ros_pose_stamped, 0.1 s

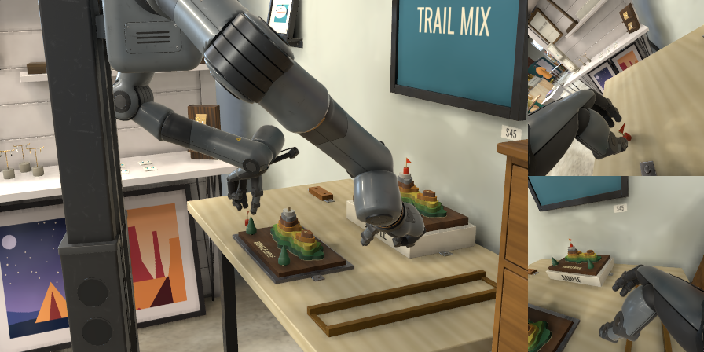R 461 -164 120, -16 65 -74, 97 24 0, 64, tips 17 6 124, 27 87 125, 6 87 125, -13 41 66. L 230 275 54, -1 4 -100, 53 -84 -4, 29, tips 17 -24 124, 26 -69 124, 6 -69 124, -13 -40 67. Base. Camera 111 -1261 566, 10 96 -27, 99 -11 -3
right_pose: {position: {x: 0.4611, y: -0.1643, z: 0.1202}, orientation: {x: -0.575, y: -0.735, z: -0.222, w: 0.284}}
right_gripper: {position: 0.0640}
right_thumb: {thumb_x: 0.0169, thumb_y: 0.0064, thumb_z: 0.1238}
right_index: {index_x: 0.0272, index_y: 0.0866, index_z: 0.1247}
right_middle: {middle_x: 0.0056, middle_y: 0.0872, middle_z: 0.1245}
right_ring: {ring_x: -0.0131, ring_y: 0.0406, ring_z: 0.0664}
left_pose: {position: {x: 0.2302, y: 0.2751, z: 0.0536}, orientation: {x: -0.960, y: -0.278, z: -0.002, w: 0.022}}
left_gripper: {position: 0.0285}
left_thumb: {thumb_x: 0.0170, thumb_y: -0.0242, thumb_z: 0.1236}
left_index: {index_x: 0.0256, index_y: -0.0693, index_z: 0.1244}
left_middle: {middle_x: 0.0056, middle_y: -0.0692, middle_z: 0.1242}
left_ring: {ring_x: -0.0131, ring_y: -0.0403, ring_z: 0.0665}
base: {forward: 0.0000, left: 0.0000, turn_left: 0.000}

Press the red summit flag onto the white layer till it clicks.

right_pose: {position: {x: 0.4612, y: -0.1643, z: 0.1202}, orientation: {x: -0.574, y: -0.735, z: -0.223, w: 0.283}}
right_gripper: {position: 0.0639}
right_thumb: {thumb_x: 0.0168, thumb_y: 0.0066, thumb_z: 0.1238}
right_index: {index_x: 0.0276, index_y: 0.0864, index_z: 0.1248}
right_middle: {middle_x: 0.0056, middle_y: 0.0875, middle_z: 0.1245}
right_ring: {ring_x: -0.0134, ring_y: 0.0407, ring_z: 0.0659}
left_pose: {position: {x: 0.2303, y: 0.2751, z: 0.0375}, orientation: {x: -0.960, y: -0.278, z: -0.002, w: 0.022}}
left_thumb: {thumb_x: 0.0171, thumb_y: -0.0245, thumb_z: 0.1234}
left_index: {index_x: 0.0255, index_y: -0.0697, index_z: 0.1245}
left_middle: {middle_x: 0.0056, middle_y: -0.0694, middle_z: 0.1243}
left_ring: {ring_x: -0.0131, ring_y: -0.0403, ring_z: 0.0663}
